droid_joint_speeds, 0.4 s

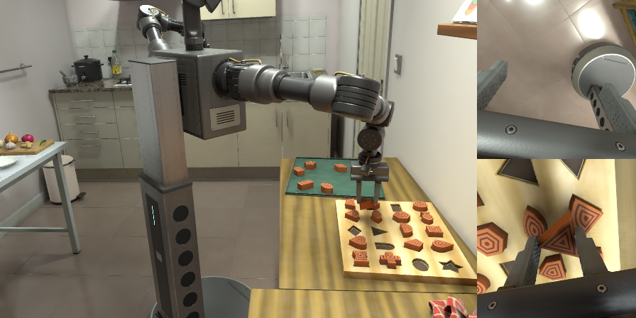R joints 92 86 -113 115 -70 -8 75, 324 -541 867, 0 0 -100, -67 74 0, 40. L joints -12 123 7 118 -68 25 129, 371 517 1097, 0 0 -100, 0 -100 0, 110. Torso joints 759. Base. Camera -653 -1256 1433, 53 78 -34, 81 -58 -5

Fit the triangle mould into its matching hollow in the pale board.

[-0.10, 0.28, 0.04, -0.37, 0.11, 0.10, -0.71, 0.72, -0.01, 0.00, 0.00, -0.01, 0.00, 0.00, 0.00, 0.00, 0.000, 0.000, 0.000, 0.000]
